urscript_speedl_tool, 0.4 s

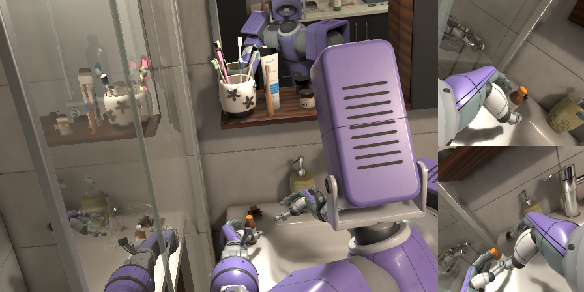R 81 805 1250, -84 47 26, 29 -1 96, 39, tips 15 9 124, 15 84 126, 7 43 74, -10 40 66. L -18 885 1291, 60 33 73, 76 6 -65, 62, tips 15 -8 124, 21 -85 125, 4 -85 125, -13 -85 121. Camera 938, -5 42 90, 99 12 0

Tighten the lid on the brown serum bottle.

speedl(in_tool([0.000, 0.000, 0.000, 0.00, 0.00, 0.00]), a=5) # right
rq_move(150) # right
set_thumb([0.000, 0.000, 0.000]) # right
set_index([0.000, 0.000, 0.000]) # right
set_middle([0.000, 0.000, 0.000]) # right
set_ring([0.000, 0.000, 0.000]) # right
speedl(in_tool([0.005, 0.000, -0.023, 0.00, 0.00, 0.00]), a=5) # left
rq_move(90) # left
set_thumb([0.000, 0.000, 0.000]) # left
set_index([0.000, 0.000, 0.000]) # left
set_middle([0.000, 0.000, 0.000]) # left
set_ring([0.000, 0.000, 0.000]) # left
